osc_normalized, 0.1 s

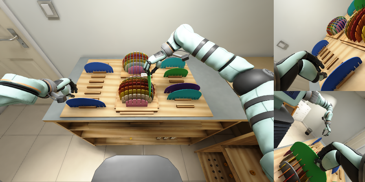R 519 -66 1032, -10 17 -98, -24 95 19, 0, tips 15 37 101, 18 47 104, 4 45 101. L 418 294 1003, 12 -1 -99, -99 0 -12, 9, tips 13 -24 105, 19 -46 104, 4 -45 101. Base. Head 0 45. Camera 135 1 1370, 62 0 -78, 0 -100 0

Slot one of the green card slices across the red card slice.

[0.001, 0.000, -0.056, 0.000, 0.000, 0.000, 1.00, 0.000, 0.000, 0.000, 0.000, 0.000, 0.000, 0.000, 0.000, 0.000, 0.000, 0.000, 0.000, 0.000, 0.000, 0.000, 0.79, 0.000, 0.000, 0.000, 0.000, 0.000, 0.000, 0.000, 0.000, 0.000, 0.000, 0.000, 0.000, 0.000, 0.000]
